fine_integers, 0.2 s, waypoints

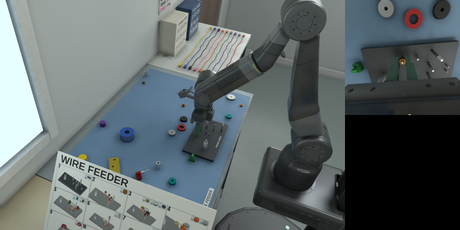R 444 -1 902, 1 1 -100, 1 -100 -1, 12. Base. Camera 253 843 1688, 26 -72 -64, -92 -39 7
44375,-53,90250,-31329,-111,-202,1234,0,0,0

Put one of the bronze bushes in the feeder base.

44385,-116,89803,-31326,-106,-207,651,5,-9,-4
